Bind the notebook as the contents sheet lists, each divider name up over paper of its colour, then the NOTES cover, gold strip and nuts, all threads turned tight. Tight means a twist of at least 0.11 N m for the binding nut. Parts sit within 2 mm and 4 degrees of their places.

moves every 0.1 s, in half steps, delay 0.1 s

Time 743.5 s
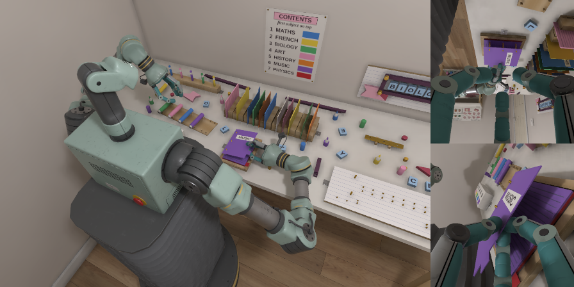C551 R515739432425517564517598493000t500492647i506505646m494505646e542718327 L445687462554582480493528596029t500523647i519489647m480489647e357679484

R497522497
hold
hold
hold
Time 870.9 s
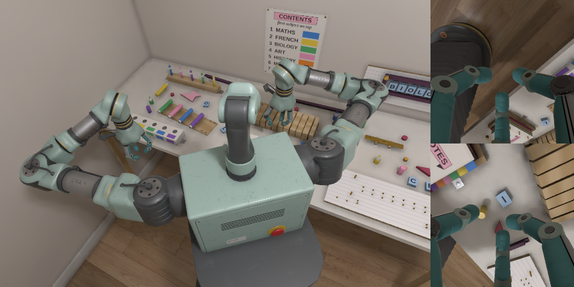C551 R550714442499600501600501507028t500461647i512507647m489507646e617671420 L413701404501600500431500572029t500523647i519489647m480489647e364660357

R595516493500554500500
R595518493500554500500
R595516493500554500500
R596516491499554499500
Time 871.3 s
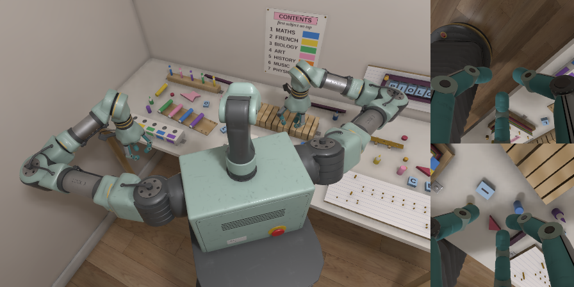C551 R564717442499600501598501478028t500461647i512507647m489507646e627672409 L413701404501600500431500572029t500523647i519489647m480489647e364660357

R596516491499554499500
R596514491500554500500
R595514493500554500500
R595512493500556500500
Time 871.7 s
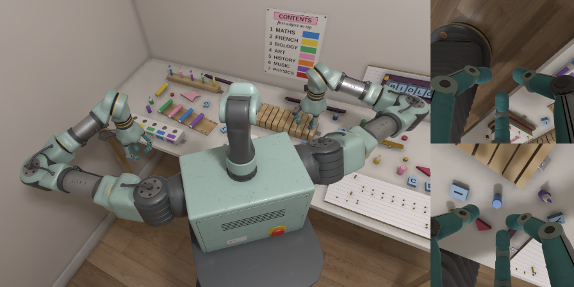C551 R578720440499600500587501451028t500461647i512507647m489507646e636669397 L413701404501600500431500572029t500523647i519489647m480489647e364660357

R595510493500556500500
R596510491501556499500
R596506491501554499500
R596506491501554499500
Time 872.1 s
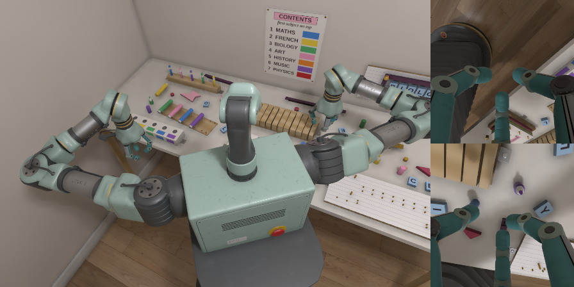C551 R593722439499600500569501428028t500461647i512507647m489507646e642664386 L413701404501600500431500572029t500523647i519489647m480489647e364660357

R595502493500554500500
R595500493500554500500
R595498493500554500500
R596496491500554500500
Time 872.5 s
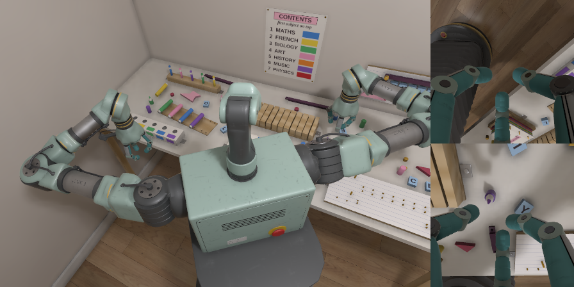C551 R608723439499600500546501411028t500461647i512507647m489507646e645657377 L413701404500600500431500572029t500523647i519489647m480489647e364660357

R595498490499556499500
R595498490499556499500
R594498491501556499500
R595496493501554499500
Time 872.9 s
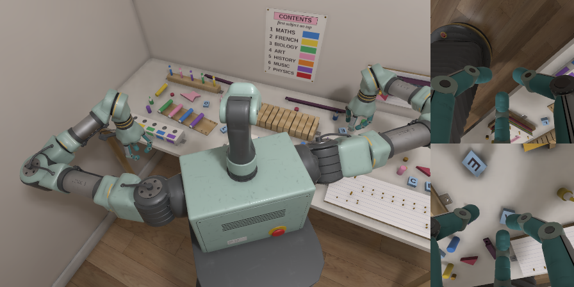C551 R622723437499600500519500402028t500461647i512507647m489507646e646651371 L413701404500600500431500572029t500523647i519489647m480489647e364660357

R595496493501554499500
R595498493500554500500
R595510490500554500500
R594526491500554500500
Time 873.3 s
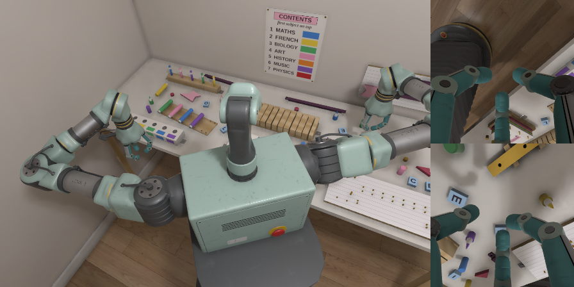C551 R637723437499600500490500401028t500461647i512507647m489507646e647648368 L413701404500600500431500572029t500523647i519489647m480489647e364660357

R591548491499552499500
R584562492500548497500
R568562493501540499500
R550550494501530499500
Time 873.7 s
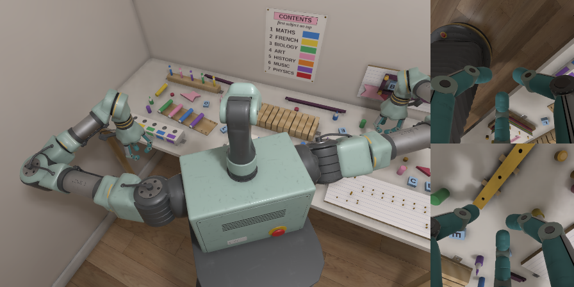C551 R651730436499600500463500407028t500461647i512507647m489507646e647650369 L413701404500600500431500572029t500523647i519489647m480489647e364660357

R528532495
hold
R504504496
hold
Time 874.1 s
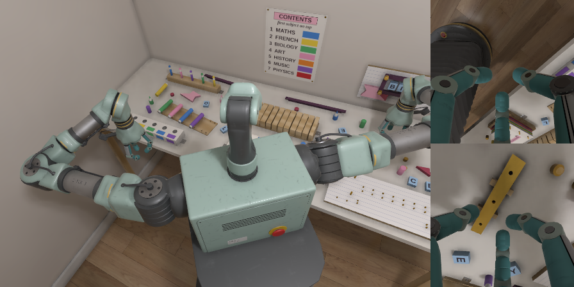C551 R656736435500600500454500411028t500461647i512507647m489507646e647651370 L413701404500600500431500572029t500523647i519489647m480489647e364660357

hold
hold
R499514499
R497532497
R496546498
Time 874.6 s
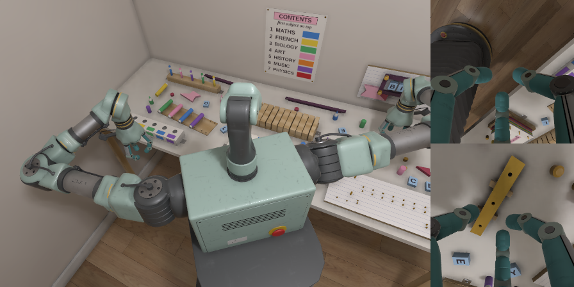C551 R656737435500600501454500411028t500461647i512507647m489507646e647652370 L413701404500600500431500572029t500523647i519489647m480489647e364660357

R497550497
R499550499
R497548497
R499540499
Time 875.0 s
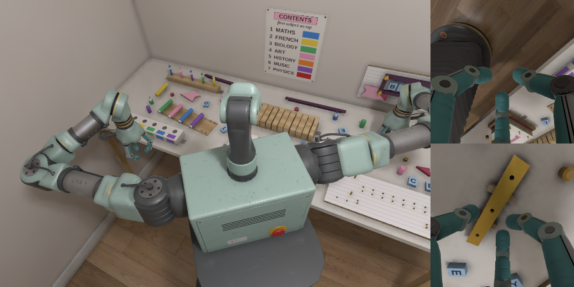C551 R656745435500600500454500411028t500461647i512507647m489507646e646655372 L413701404500600500431500572029t500523647i519489647m480489647e364660357

R497530497
R499518499
hold
hold
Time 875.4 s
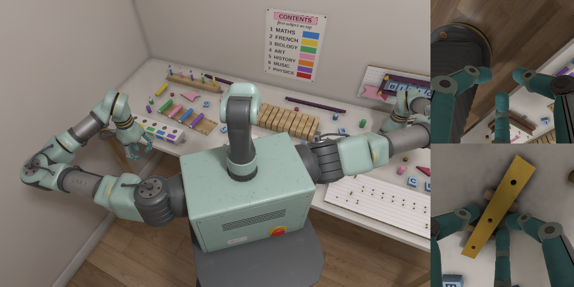C551 R656750435500600500454500411028t500461647i512507647m489507646e646657374 L413701404500600500431500572029t500523647i519489647m480489647e364660357

hold
hold
Rt500503502
hold
hold
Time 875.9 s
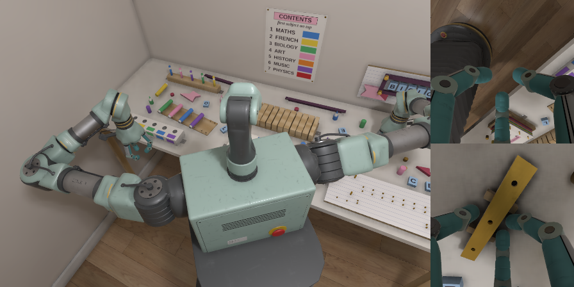C551 R656750435500600500454500411027t500462648i512507647m489507646e646657374 L413701404500600500431500572029t500523647i519489647m480489647e364660357

Rt500504501
Rt500505501
Rt500506500
Rt500507499
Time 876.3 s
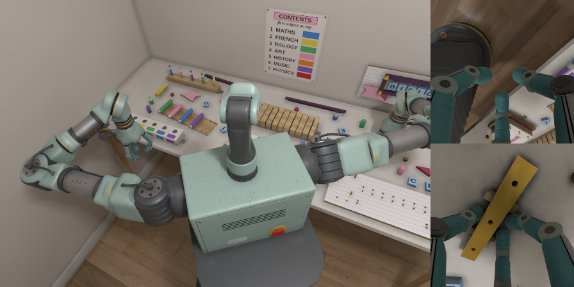C551 R655750435500600500454500411023t500467650i512507647m489507646e646657374 L413701404500600500431500572029t500523647i519489647m480489647e364660357

Rt500507499
Rt500507499
Rt500507499m499499501
Rt500508498i500498499m499497501
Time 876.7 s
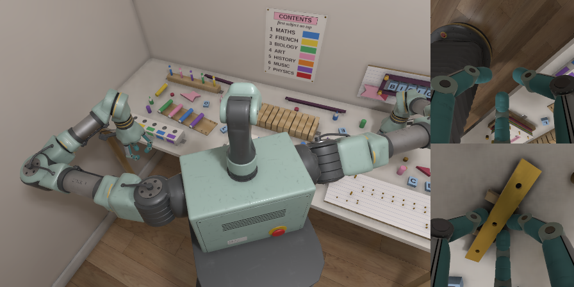C551 R655750435500600500454500411020t500473649i512508647m489508646e646657374 L413701404500600500431500572029t500523647i519489647m480489647e364660357

Rt500509498i500496499m499495501
Rt500510497i500495499m500495500
Rt500511496i500494498m500494498
Rt500513495i499493498m499494498
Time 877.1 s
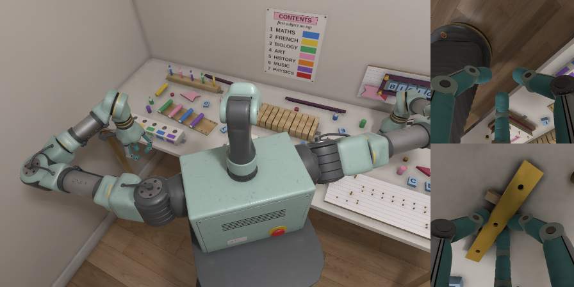C551 R655750435500600501454500411020t500475649i512508647m488508648e646657374 L413701404500600500431500572029t500523647i519489647m480489647e364660357

R500496497
R500492497t500513495i498492498m499494498
R500482497m500493498
R499466499m501493498
